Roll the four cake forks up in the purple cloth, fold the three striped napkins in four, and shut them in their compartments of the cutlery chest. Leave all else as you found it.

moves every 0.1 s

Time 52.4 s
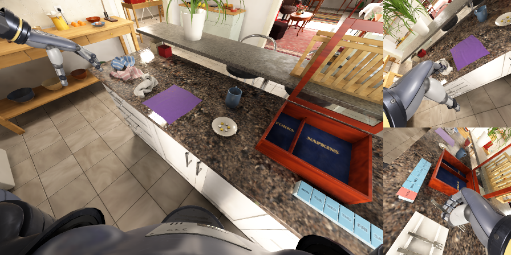C552 R662589254500600500440500580005t516536624i521557625m504555625r488552622l472553609e622532185 L408559356500600500439500421096t515512623i521394624m504394625r487393622l472396602e369555277 E506552

R467485529500498500500
R463494530500498500500
R461498531500498500500
R461498531500498500500e501494505
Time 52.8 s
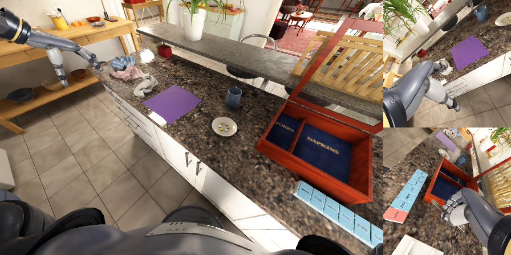C552 R645586267501600499437501578005t516536624i521557625m504555625r488552622l472553609e621529185 L408559356500600500439500421096t515512623i521394624m504394625r487393622l472396602e369555277 E506552

R462498531500498501500t499513496i499492497r500499500e503494508
R462499531501498501500e505496510
R461499531501498500500
R461498531500498500500 L500500500
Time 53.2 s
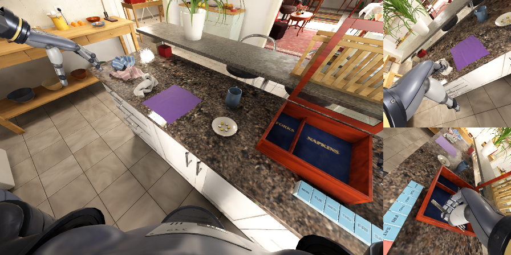C552 R629586281500600499435501576005t515536624i520557625m504555625r488552622l472553609e623527190 L408559356500600500439500421096t515512623i521394624m504394625r487393622l472396602e369555277 E506552

R462498530500498500500
R461499531501498501500
R461499531501498501500
R462499531500498500500i500492497r500498499
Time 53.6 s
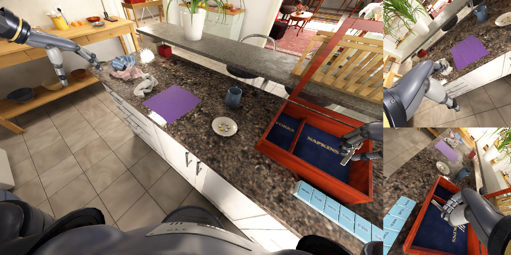C552 R612585294500600499433501574005t515536624i520557625m504555625r488552622l472553609e628528199 L408559356500600500439500421096t515512623i521394624m504394625r487393622l472396602e369555277 E506552

R462498531500497500500
R461498531
R461499530501498500500
R460501529501497500500
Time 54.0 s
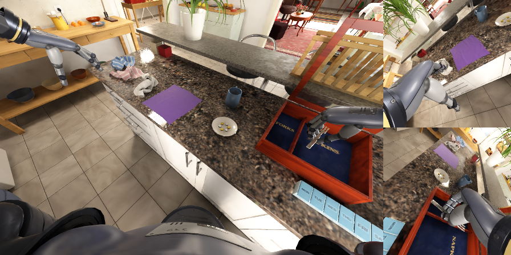C552 R595585307501600499430501571005t515536624i521557625m504555625r487552622l472553609e636536214 L408559356500600500439500421096t515512623i521394624m504394625r487393622l472396602e369555277 E506552

R459502528500497500500
R459502527500498501500
R459502527500498501500
R458502527501498500500
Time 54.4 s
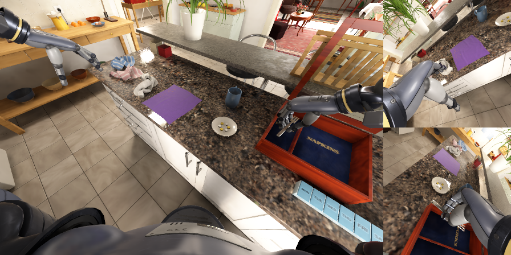C552 R577586319500600499427500569005t515536624i521557625m504555625r487552622l472553609e637566241 L408559356500600500439500421096t515512623i521394624m504394625r487393622l472396602e369555277 E506552

R456503527501497500500
R456503526500497500500
R457503526500497500500
R458503526
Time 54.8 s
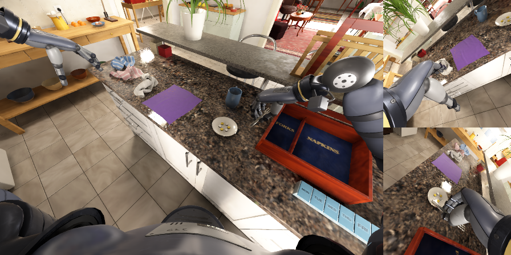C552 R559587331500600499425501566005t515536624i521557625m504555625r487552622l472553609e627578266 L408559356500600500439500421096t515512623i521394624m504394625r487393622l472396602e369555277 E506552

R459503526501498500500
R458503525501497500500
R458503525500497500500
R458503526500497500500
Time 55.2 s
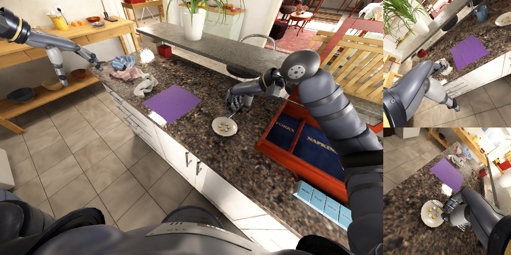C552 R541588343501600499422501563005t515536624i521557625m504555625r487552622l472553609e614581284 L408559356500600500439500421096t515512623i521394624m504394625r487393622l472396602e369555277 E506552

R458503526501497500500
R458503526501498501500
R459503526501498501500
R459503526501497500500
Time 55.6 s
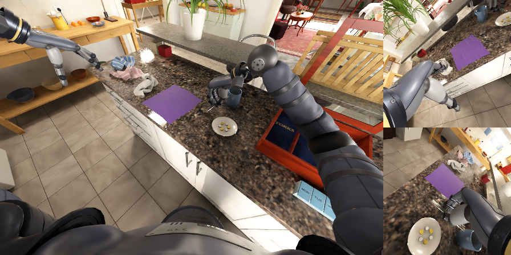C552 R523590354500600499420501559005t515536624i521557625m504555625r487552622l472553609e599581297 L408559356500600500439500421096t515512623i521394624m504394625r487393622l472396602e369555277 E506552

R459503526500497500500
R458503526500498500500
R458503526501498500500
R459505526501497501500
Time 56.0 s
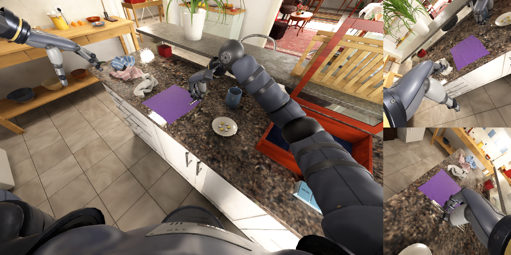C552 R504591366501600499417501556005t515536624i521557625m504555625r487552622l472553609e581577306 L408559356500600500439500421096t515512623i521394624m504394625r487393622l472396602e369555277 E506552

R461509526
R462515525501499501500
R464520525
R467527524e465491506
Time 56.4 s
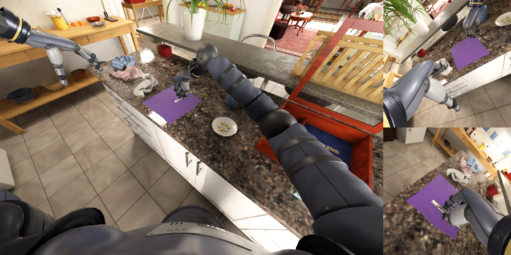C552 R488599377500600499416501555005t515536624i521557625m504555625r487552622l472553609e563575311 L408559356500600500439500421096t515512623i521394624m504394625r487393622l472396602e369555277 E506552

R472534520e474489504
R479537516e480490503
R488534510e488496501
R496526505e495502500
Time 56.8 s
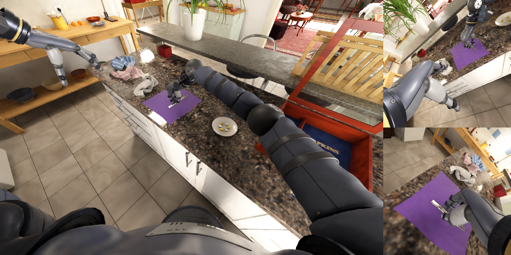C552 R480613382501600499416501555005t515536624i521557625m504555625r487552622l472553609e554571312 L408559356500600500439500421096t515512623i521394624m504394625r487393622l472396602e369555276 E506552

R500515502e500503499
hold
R501500500500500500500
hold
Rt498514495r501497499
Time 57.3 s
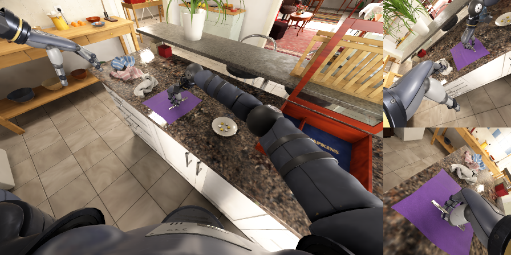C552 R480616383500600500416501555005t515536624i521557625m504555625r487552622l472553609e553571312 L408559356500600500439500421096t515512623i521394624m504394625r487393622l472396602e369555277 E506552

hold
hold
R500501500
R500502500e501496501
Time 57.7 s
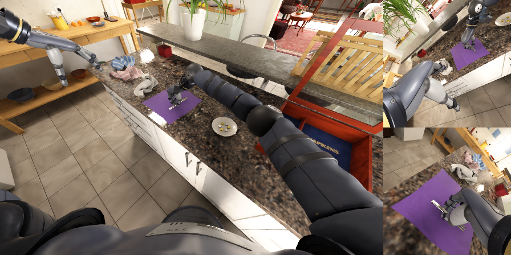C552 R480616383500600500416500555005t515536624i521557625m504555625r488552622l472553609e553571312 L408559356500600500439500421096t515512623i521394624m504394625r487393622l472396602e369555277 E506552

R500503499e503495501
R501503500e503495501
R500503500e502496500
R500502500e501498500
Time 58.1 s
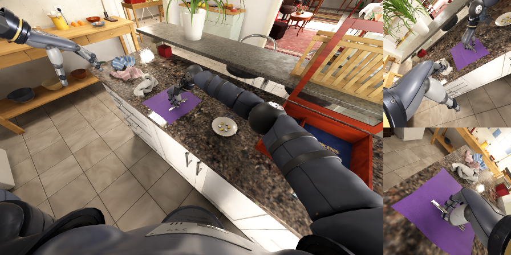C552 R480618383500600500416500555005t515536624i521557625m504555625r488552622l472553609e554569313 L408559356500600500439500421096t515512623i521394624m504394625r487393622l472396602e369555277 E506552

R500503500e501497500
R501503500e501498500
R501503500e501498500
R500503499e502497500
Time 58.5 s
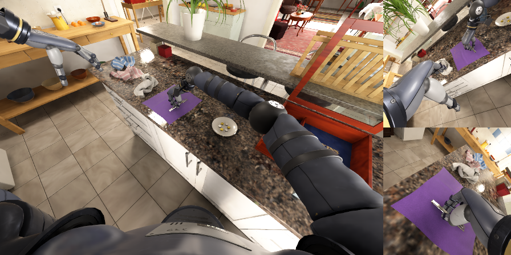C552 R480619383500600500416500555005t515536624i521557625m504555625r488552622l472553609e554568313 L408559356500600500439500421096t515512623i521394624m504394625r487393622l472396602e369555277 E506552

R500500500t502515495i500493498r500498499e500501499
R500500500500500500500
hold
hold
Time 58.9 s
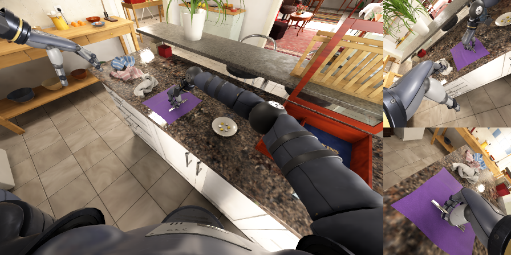C552 R480619383500600500416500555005t516536624i521557625m504555625r488551622l472553609e554569313 L408559356500600500439500421096t515512623i521394624m504394625r487393622l472396602e369555277 E506552

hold
hold
R500499500m500495498
Rt500511496i500495498m500498499r500502500l500502500
Rt499500499i500503499m500506500r500508500l500508500e501495501
